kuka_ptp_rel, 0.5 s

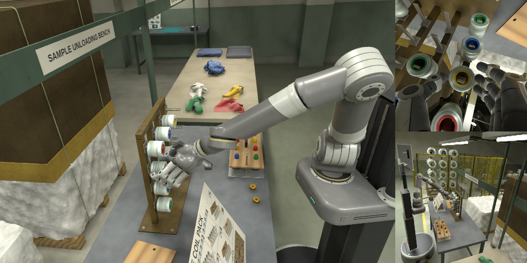R joints -70 30 -74 126 -18 -3 -53, 671 -47 294, 73 -34 -59, 23 94 -26, 64, tips 0 -45 176, 30 42 178, 0 42 178, -30 42 178. Torso joints 760. Base. Camera 591 766 902, -5 -87 -50, -99 9 -5

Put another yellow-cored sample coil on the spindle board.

PTP_REL {A1 -0.47, A2 -0.45, A3 -0.46, A4 -0.14, A5 -0.33, A6 0.59, A7 -0.29}
GRIP(34.8)
SET_thumb({thumb_x 0.0, thumb_y 15.6, thumb_z -4.6})
SET_index({index_x 0.0, index_y -6.7, index_z -2.1})
SET_middle({middle_x 0.0, middle_y -6.7, middle_z -2.2})
SET_ring({ring_x 0.0, ring_y -6.7, ring_z -2.1})
